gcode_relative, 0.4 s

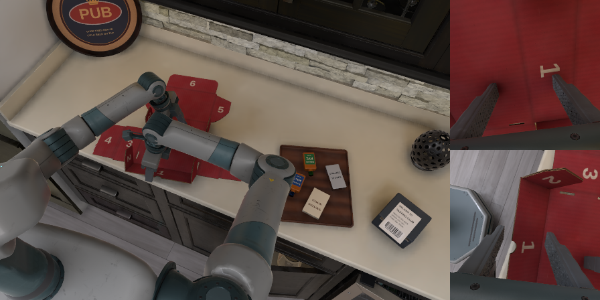R 515 118 66, -2 24 -97, 100 6 0, 66. L 700 92 17, 1 -24 -97, 100 6 0, 87. Base. Camera 14 -276 1151, 50 14 -85, 26 -96 -1

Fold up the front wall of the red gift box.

T1 G91 G1 X15.0 Y8.9 Z-16.0
T2 G91 G1 X0.0 Y0.0 Z0.0 A0.0 B0.0 C0.0 S88.2
